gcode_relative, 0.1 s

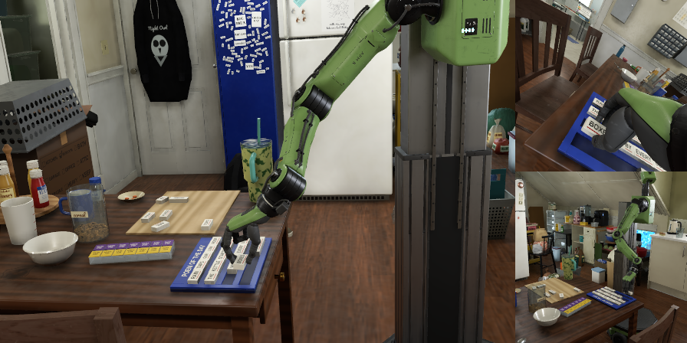R 273 -613 72, 4 -11 -99, -16 -98 10, 21, tips 15 28 124, 23 65 125, 6 64 125, -10 43 56. Base. Camera 1511 -529 653, -96 -2 -28, 0 100 -7

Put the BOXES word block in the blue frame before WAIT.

G91 G1 X-0.5 Y-8.3 Z-5.5 A0.2 B0.7 C0.5 S6.4
